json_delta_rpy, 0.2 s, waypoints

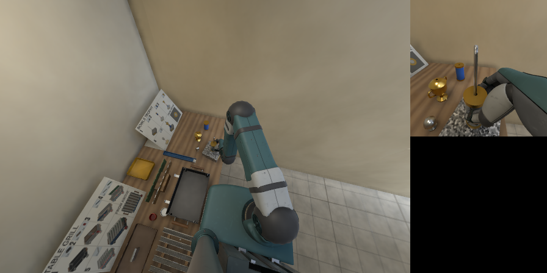R 481 250 132, 14 60 -79, 97 -22 0, 34, tips 15 20 124, 22 68 126, 4 69 125. Camera 7 191 1026, 51 13 -85, 26 -97 0

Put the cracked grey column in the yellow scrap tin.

{"arm": {"position": {"x": 0.1, "y": 0.1, "z": 44.9}, "rotation": {"roll": -0.1, "pitch": -0.1, "yaw": -0.1}, "grip": 0.20, "thumb": {"thumb_x": 3.1, "thumb_y": 32.1, "thumb_z": -10.1}, "index": {"index_x": -1.5, "index_y": -23.8, "index_z": -8.0}, "middle": {"middle_x": 0.9, "middle_y": -10.9, "middle_z": -3.1}}}
